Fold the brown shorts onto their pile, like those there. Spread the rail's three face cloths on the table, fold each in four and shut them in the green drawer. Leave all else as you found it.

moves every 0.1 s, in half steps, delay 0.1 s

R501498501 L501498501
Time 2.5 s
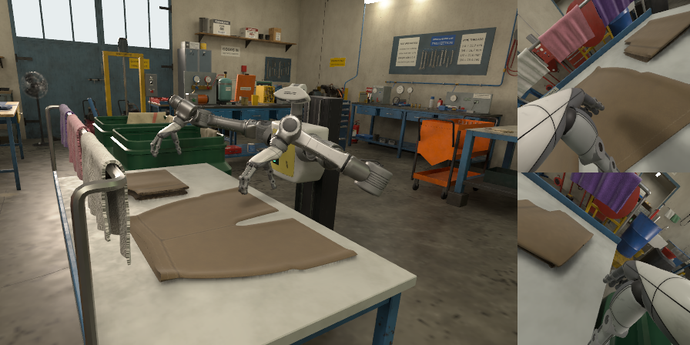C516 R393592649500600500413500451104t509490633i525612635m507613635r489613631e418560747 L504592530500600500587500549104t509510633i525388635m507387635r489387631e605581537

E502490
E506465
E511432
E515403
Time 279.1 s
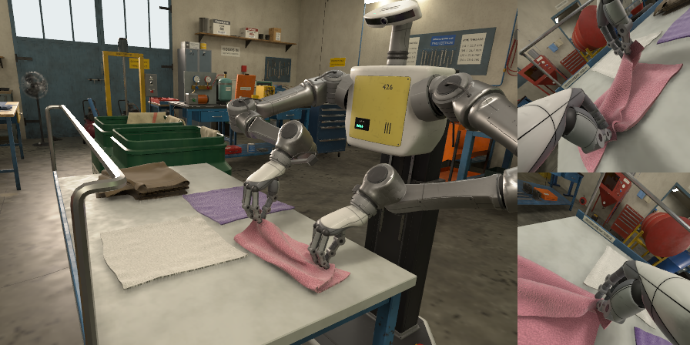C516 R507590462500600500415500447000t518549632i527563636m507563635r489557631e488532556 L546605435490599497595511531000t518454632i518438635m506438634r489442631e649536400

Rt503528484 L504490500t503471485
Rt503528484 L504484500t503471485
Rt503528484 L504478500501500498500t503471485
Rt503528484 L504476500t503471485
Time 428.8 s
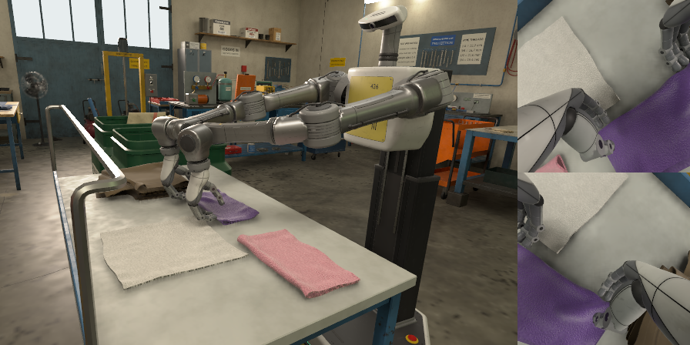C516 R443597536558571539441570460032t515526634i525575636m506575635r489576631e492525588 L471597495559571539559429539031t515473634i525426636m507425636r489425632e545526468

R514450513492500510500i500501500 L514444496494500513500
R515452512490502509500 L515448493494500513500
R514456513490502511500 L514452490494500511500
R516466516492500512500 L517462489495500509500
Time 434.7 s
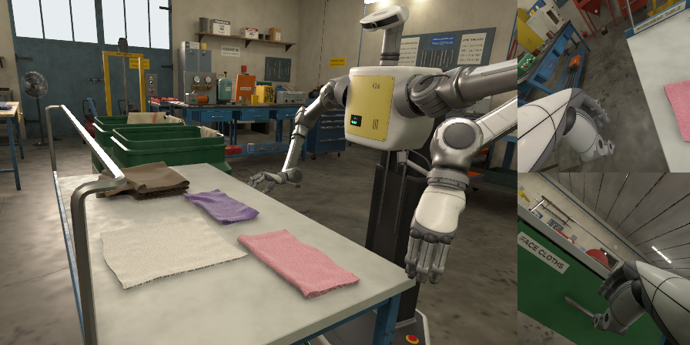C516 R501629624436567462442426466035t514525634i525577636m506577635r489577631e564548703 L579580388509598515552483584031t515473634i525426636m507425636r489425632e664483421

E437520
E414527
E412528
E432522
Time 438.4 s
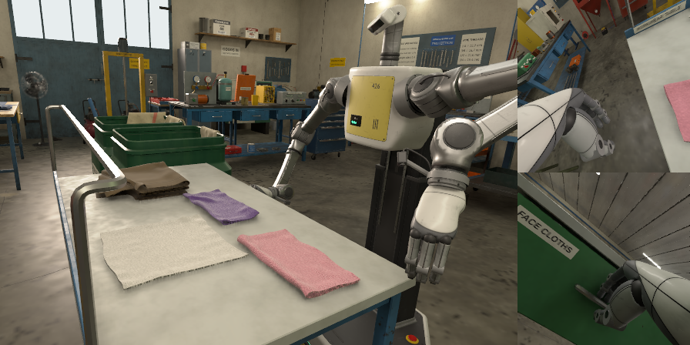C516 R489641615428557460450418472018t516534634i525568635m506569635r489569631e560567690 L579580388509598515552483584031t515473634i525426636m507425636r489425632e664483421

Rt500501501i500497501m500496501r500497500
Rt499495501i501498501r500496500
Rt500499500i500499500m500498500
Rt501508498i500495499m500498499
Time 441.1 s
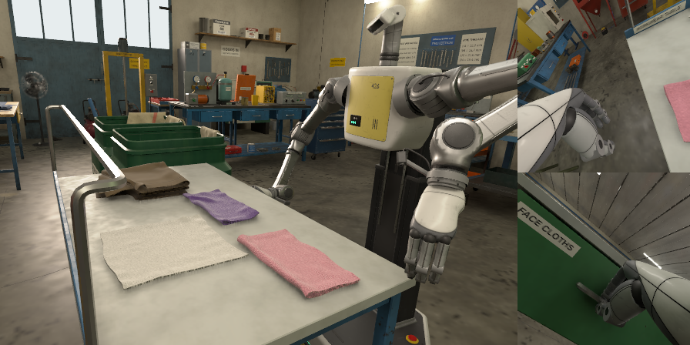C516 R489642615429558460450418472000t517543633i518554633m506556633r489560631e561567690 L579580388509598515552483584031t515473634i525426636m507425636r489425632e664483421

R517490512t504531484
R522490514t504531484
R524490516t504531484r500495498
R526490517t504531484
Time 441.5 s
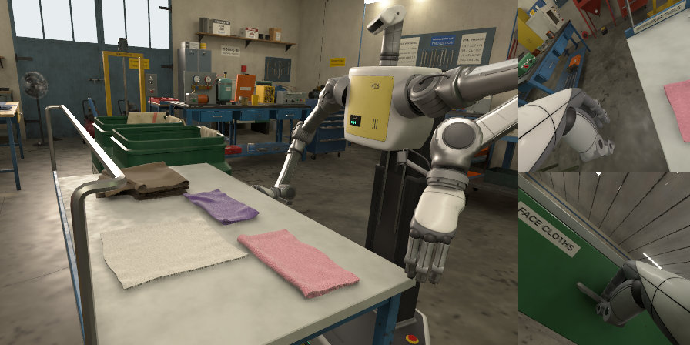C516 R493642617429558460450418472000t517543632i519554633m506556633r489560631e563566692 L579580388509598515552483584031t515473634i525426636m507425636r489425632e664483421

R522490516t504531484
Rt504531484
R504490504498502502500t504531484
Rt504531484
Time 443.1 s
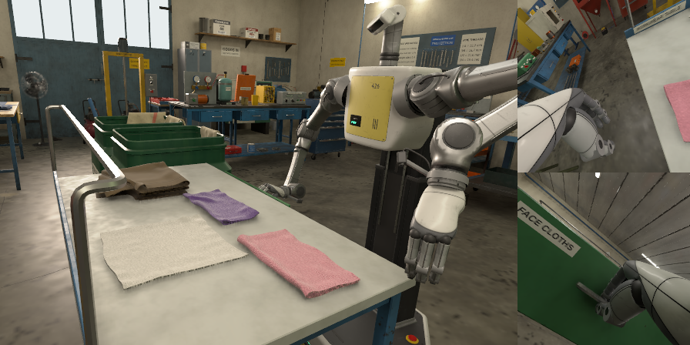C516 R506642626428557460450418472000t517543632i519554633m506556633r489559631e569562696 L579580388509598515552483584031t515473634i525426636m507425636r489425632e664483421

R539492526t504531484
R539492528t504531484
R541492528t504531484
R541492528t504531484
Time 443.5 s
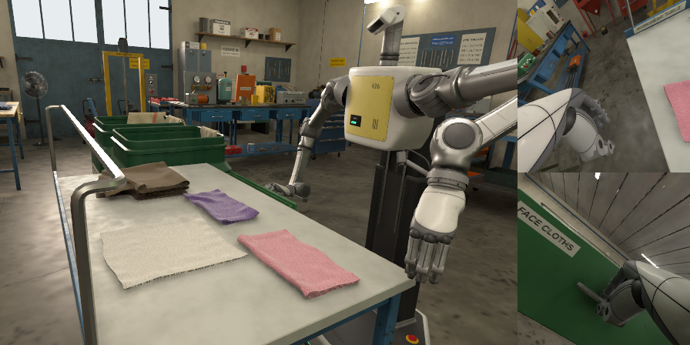C516 R513642631428557460450418472000t517543632i519554633m506556633r489559631e573560698 L579580388509598515552483584031t515473634i525426636m507425636r489425632e664483421

R541492530t504531484
R543492530t504531484
R541492530t504531484
R541492528t504531484
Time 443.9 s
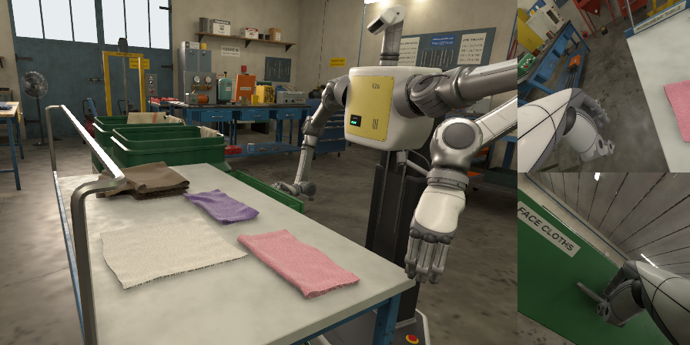C516 R520642635428557460450418472000t517543632i519554633m506556633r489559631e575559700 L579580388509598515552483584031t515473634i525426636m507425636r489425632e664483421

R541492528t504531484
R539492528t504531484
R539492528t504531484
R537492526t504531484
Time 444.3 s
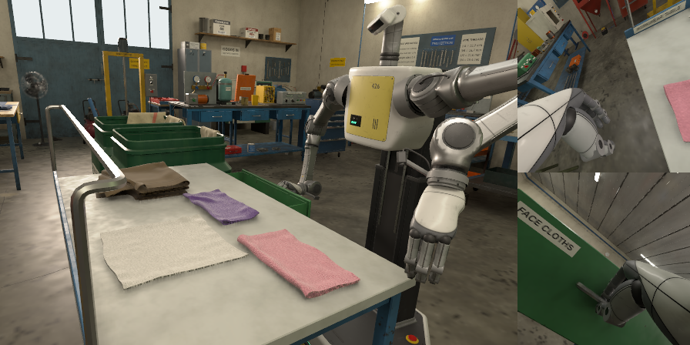C516 R529642641428557460450418472000t517543632i519554633m506556633r489559631e580557702 L579580388509598515552483584031t515473634i525426636m507425636r489425632e664483421

R535492525t504531484
R531492523t504531484
R528492521t504531484
R526492519t504531484
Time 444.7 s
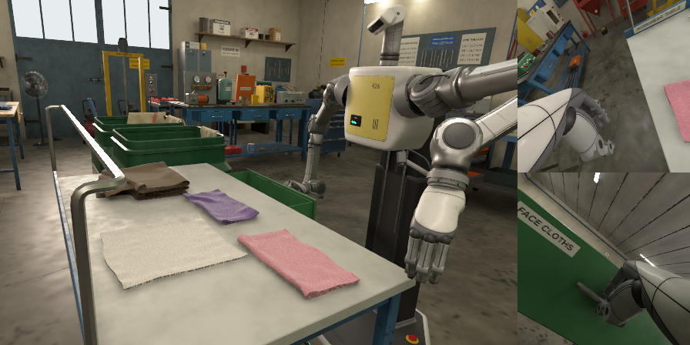C516 R535642645428557460450418472000t517543632i519554633m506556633r489559631e582556702 L579580388509598515552483584031t515473634i525426636m507425636r489425632e664483421

R524492518t504531484
R520492516t504531484
R518492514t504531484
R513492511t504531484
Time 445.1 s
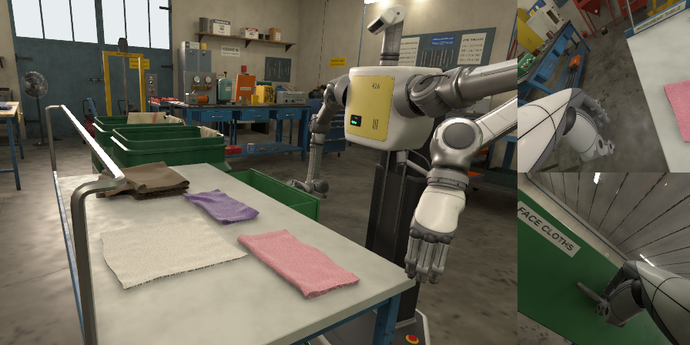C516 R538642647428557460450418472000t517543632i519554633m506556633r489559631e584555703 L579580388509598515552483584031t515473634i525426636m507425636r489425632e664483421

Rt504531484
Rt504531484
Rt504531484
Rt504531484
R502498500500500500500t504531484
Rt504531484
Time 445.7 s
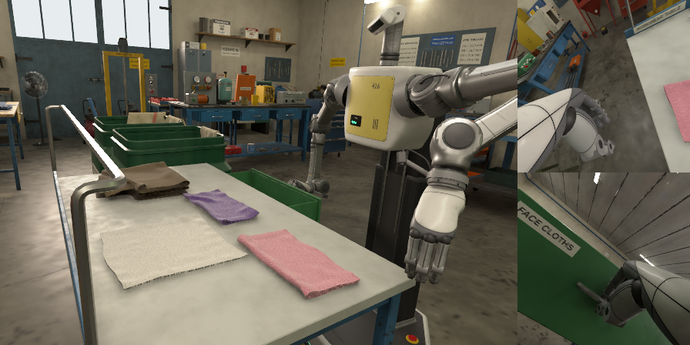C516 R539642648428557460450418472000t517543632i519554633m506556633r489559631e584555703 L579580388509598515552483584031t515473634i525426636m507425636r489425632e664483421

Rt504531484i502484492m500494497
Rt503530485i502484493
R502498500500500500500t503530485
R502498500t503530485m499495498
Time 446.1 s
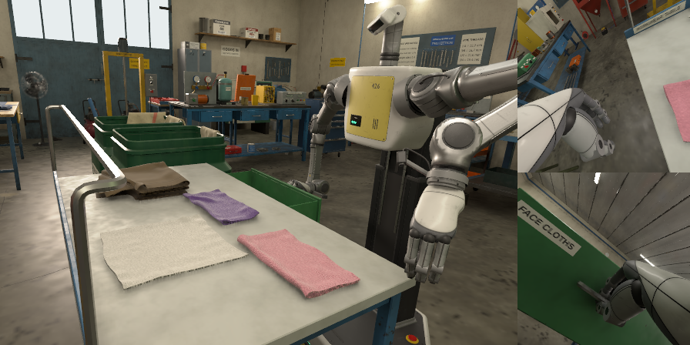C516 R539643647428557460450418472000t518545632i525554634m507554632r489558631e584556703 L579580388509598515552483584031t515473634i525426636m507425636r489425632e664483421

Rt503530485i496484492
Rt506529485m499495498
hold
R502498500i496485492
Rt506528484
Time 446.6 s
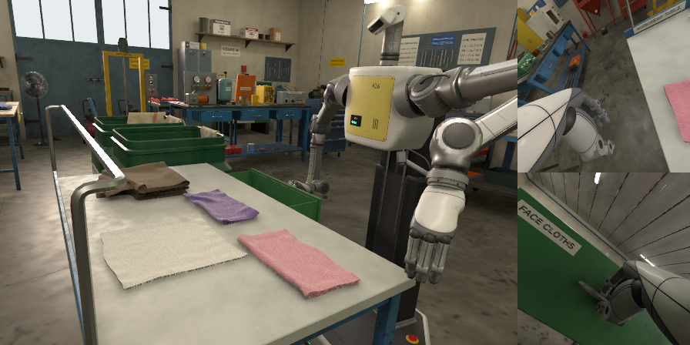C516 R539643647428557460450418472000t518546632i524554634m506553632r489558631e584556702 L579580388509598515552483584031t515473634i525426636m507425636r489425632e664483421

hold
Rt506527484
Rt503515491i503489495m500497498r500498499
Rt500499498i502502501m500499500r500499500
Rt499495499i501506501m500501500r500501500
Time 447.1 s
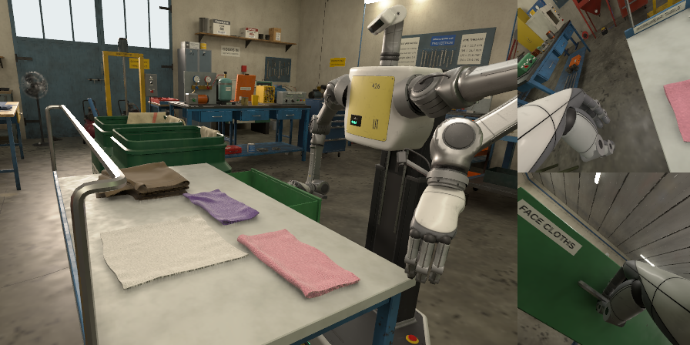C516 R538643647428557460450418472000t518545631i521555634m506552632r489557630e584556702 L579580388509598515552483584031t515473634i525426636m507425636r489425632e664483421

Rt499495500i499507502
Rm500502500r500502500
Ri499503501m500502500r500502500
Rt499495501i500507501m500509501r500508500
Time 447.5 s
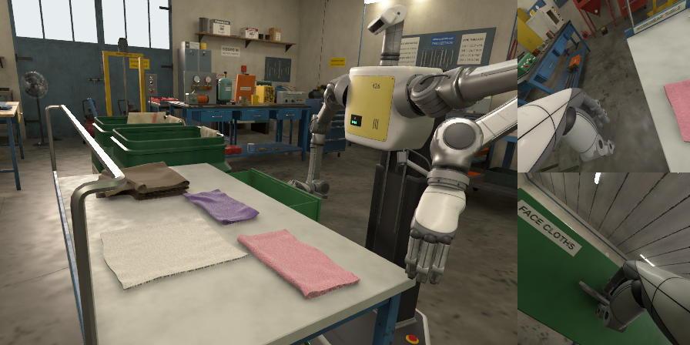C516 R539643647428557460450418472002t517540631i521561636m506554632r489559631e584556703 L579580388509598515552483584031t515473634i525426636m507425636r489425632e664483421

Rt499493502i501510501m500512502r500510500
Rt499493502i502509500m501512502r500508501
Rt499496502i502507500
R500496502t499496501i502507500m500505501r500503501
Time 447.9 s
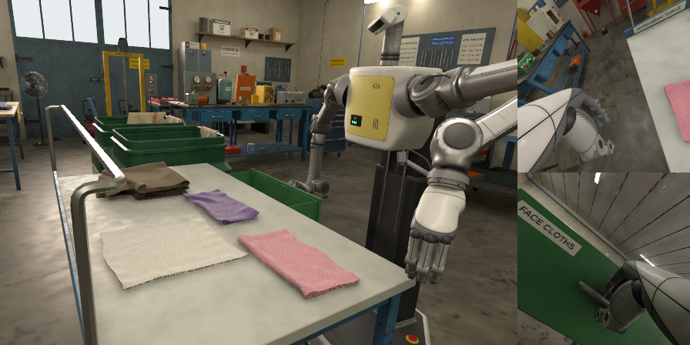C516 R539643647428557460450418472018t516533633i522568635m506567634r489569631e584556703 L579580388509598515552483584031t515473634i525426636m507425636r489425632e664483421

R503490506t499496501i503508500m500504501r500503500
R507486507
R511486507498502500500i503504500
R513488507t500500501i502500500m500501500
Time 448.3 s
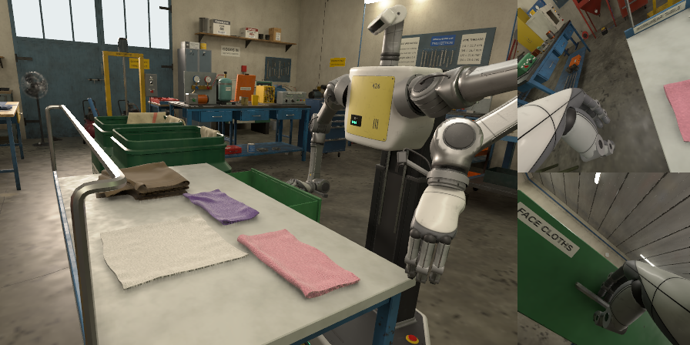C516 R540641648428557460450418472027t515529634i525574635m506571635r489572631e584554703 L579580388509598515552483584031t515473634i525426636m507425636r489425632e664483421

R517488508i500497500
R521484512t500501500
R524478514
R521476512
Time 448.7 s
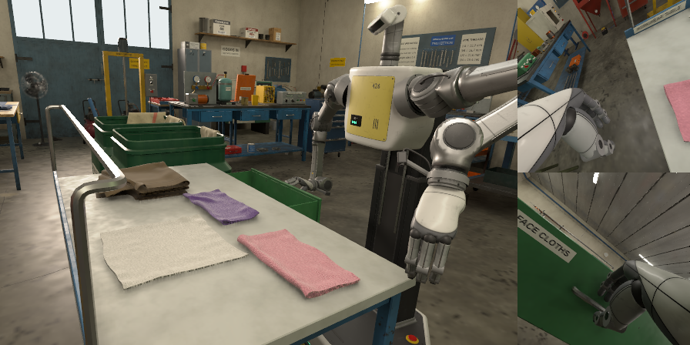C516 R543638650428557461450418473027t515529634i525573635m506572635r489572631e586551705 L579580388509598515552483584031t515473634i525426636m507425636r489425632e664483421

R513486509i499499500
hold
Ri500499500
hold
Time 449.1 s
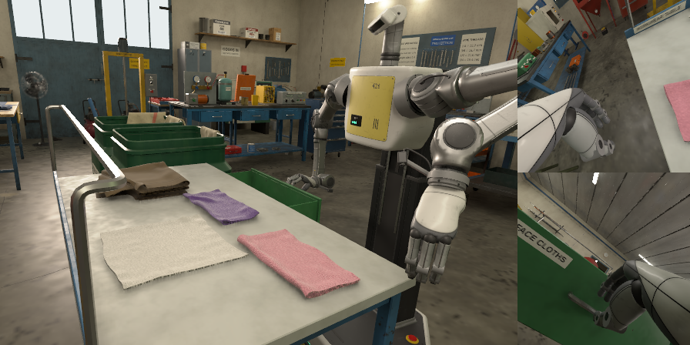C516 R546635652428557460450418473026t515530634i525572635m506572635r489572631e587549706 L579580388509598515552483584031t515473634i525426636m507425636r489425632e664483421

hold
R500480504502498496500
R499460510505498493500
R497448512505500491500
R497446510505500491500
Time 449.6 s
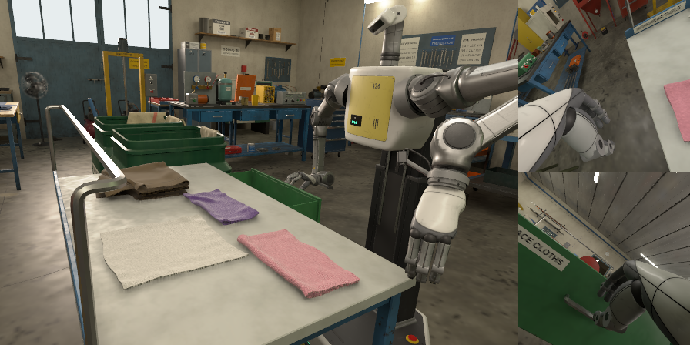C516 R545630653430560461447420470026t515530634i525572635m506572635r489572631e584540710 L579580388509598515552483584031t515473634i525426636m507425636r489425632e664483421

R493442509505498491500
R491440509505498491500
R486438505505500491500
R484436502505500489500
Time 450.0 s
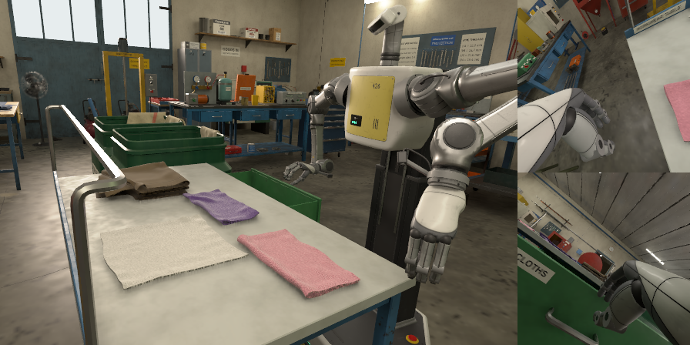C516 R544620654434566464443425467026t515530634i525572635m506572635r489572631e579529713 L579580388509598515552483584031t515473634i525426636m507425636r489425632e664483421

R478438498505500489500
R474442497505500491500
R463450492505500491500
R455454489505500489500
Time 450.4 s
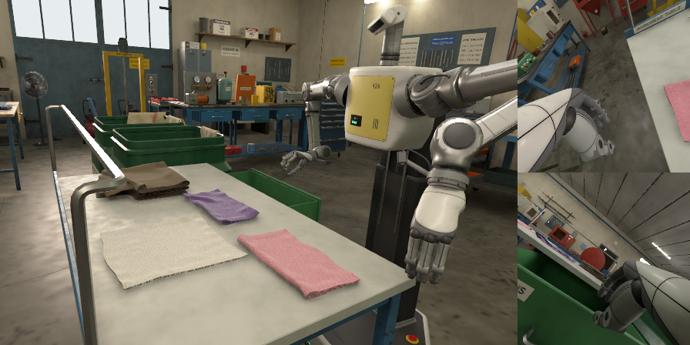C516 R539606654441574467436432464026t515530634i525572635m506572635r489572631e568509713 L579580388509598515552483584031t515473634i525426636m507425636r489425632e664483421

R442458484505498487500
R431460479507498489500
R425462474507498489500
R424462470507498487500
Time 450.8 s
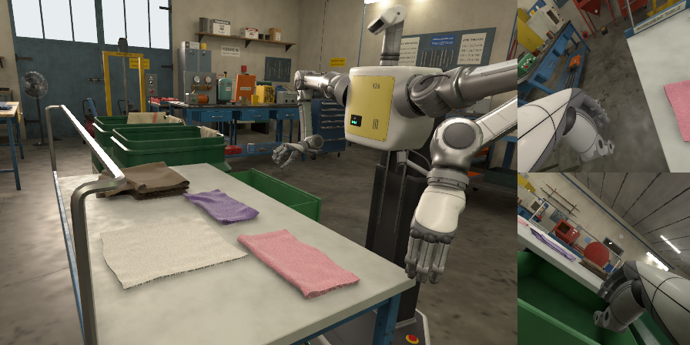C516 R526598650448580471430440460026t515530634i525572635m506572635r489572631e557495709 L579580388509598515552483584031t515473634i525426636m507425636r489425632e664483421

R426464465507498487500
R430464461509498487500t500499500i500501500m500501500r500501500
R431464455509496487500
R432464447509494485500t500498500i500502500m500502500r500502500
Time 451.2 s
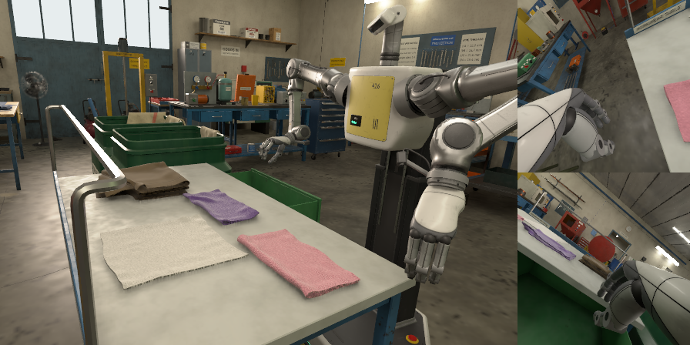C516 R512592644456586474426449456026t515529634i525572635m506572635r489572631e549486704 L579580388509598515552483584031t515473634i525426636m507425636r489425632e664483421

R433466439510492483500
R433468433512490483500t500498500i500502500m500502500r500502500
R436468426512488485500
R438468424511486485500t500498500i500502500m500502500r500502500
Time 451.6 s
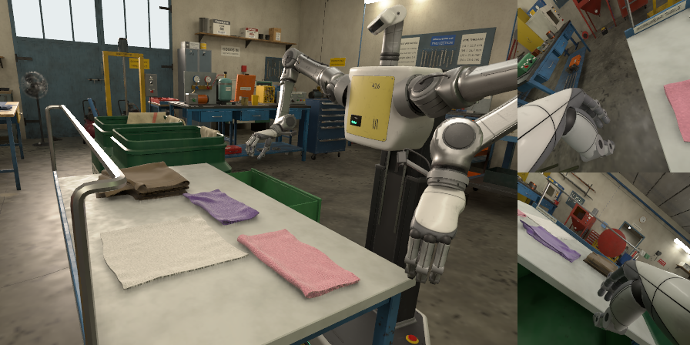C516 R496585629470593480423464447031t515527634i525574635m506574635r489575631e544477698 L579580388509598515552483584031t515473634i525426636m507425636r489425632e664483421

R448472429509486487500
R455476434509488489500
R461478436507488491500t500499500i500501500m500501500r500501500
R465482433507486493500t500499500r500501500
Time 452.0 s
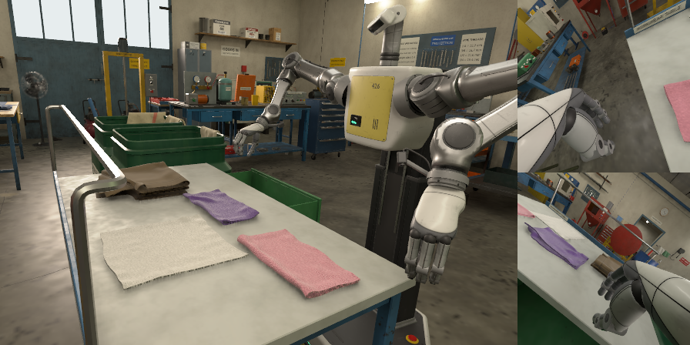C516 R486580615482597485425477438034t515526634i525576635m507576635r489576631e544489703 L579580388509598515552483584031t515473634i525426636m507425636r489425632e664483421

R469486431508484495500t500498500i500502500m500501500r500502500
R472490424507482493500m500501500
R476490420507482493500m500502500
R481490413510478495500t500498500i500501500r500501500
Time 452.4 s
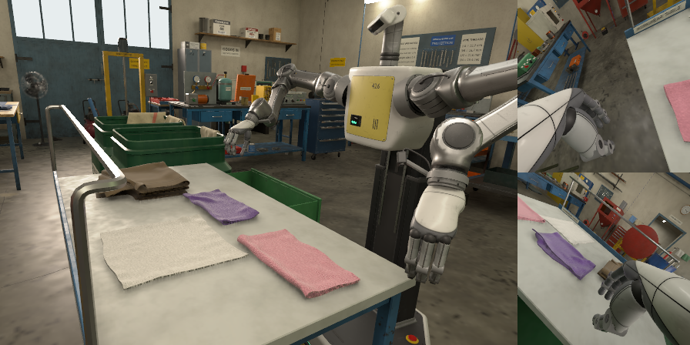C516 R479577600490599488432484428037t514524634i525577635m507577635r489578631e533500698 L579580388509598515552483584031t515473634i525426636m507425636r489425632e664483421

R487488409510476495500i500501500m500502500r500501500
R494486402508474495500t500498500i500502500m500502500r500502500
R497486396508472495500
R501488393508470497500t500498500i500502500m500502500r500502500
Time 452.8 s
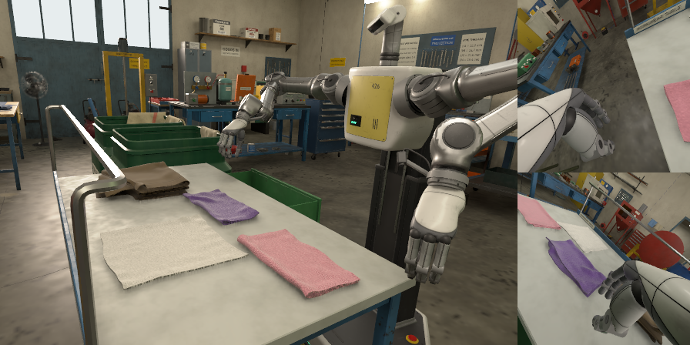C516 R477575580496600493446492416040t514522634i525579635m507579635r489580631e516509685 L579580388509598515552483584031t515473634i525426636m507425636r489425632e664483421

R507490389506468497500m500501500
R511490390506468497500t500498500i500502500m500502500r500502500e426516403
R515490390506470499500m500501500e431510399
R521492393504470500500t500498500i500502500m500502500r500502500
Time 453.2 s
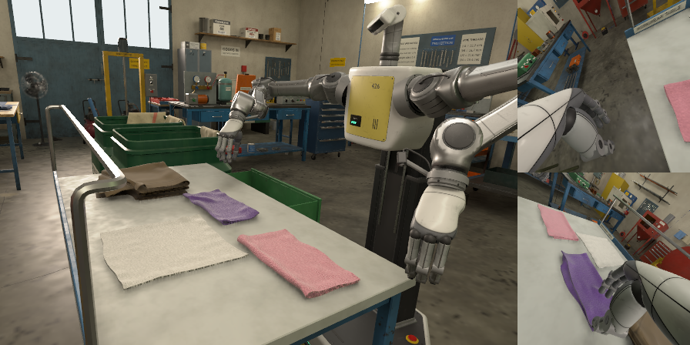C516 R478574557499600498466498406044t514521634i525581635m507581635r489582632e501513666 L579580388509598515552483584031t515473634i525426636m507425636r489425632e664482421

R525494395502470500500m500501500
R528494401502472500500t500498500i500502500m500502500r500502500
R529496407500474500500
R533496410500474500500t500498500i500502500m500502500r500502500
